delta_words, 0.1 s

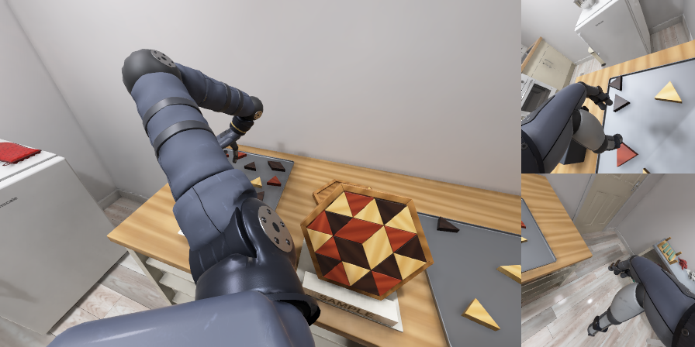R 577 183 -201, 0 100 0, 98 0 18, 96, tips 15 -12 123, 21 106 124, 4 106 125, -13 107 122, -28 104 102. L -133 402 608, 0 100 0, 99 0 17, 54, tips 15 -12 124, 24 -81 125, 6 -82 125, -10 -40 66, -21 -39 60. Base. Head 80 37. Camera 525, 0 61 80, 100 0 0

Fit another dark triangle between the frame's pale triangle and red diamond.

R right 0 L left 5 down 17 near 1 ccw 4 close 1t500500500i500499500r500500500l499500500 B500500500 E500500
